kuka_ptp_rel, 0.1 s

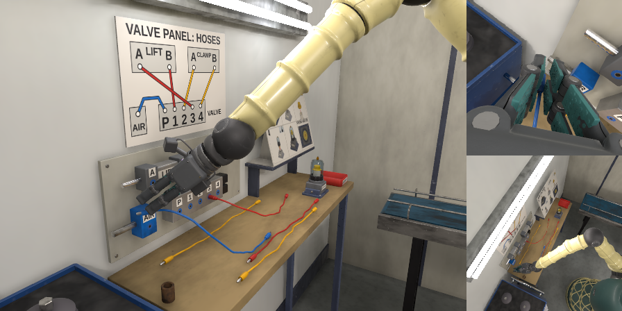R joints 140 3 29 103 45 16 120, 879 77 217, 73 30 -61, 38 -92 -1, 10. Torso joints 629. Camera 382 558 485, 50 -83 -24, -86 -51 0

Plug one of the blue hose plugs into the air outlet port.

PTP_REL {A1 -1.53, A2 0.59, A3 1.08, A4 0.69, A5 -1.21, A6 5.48, A7 2.30}
GRIP(0.4)
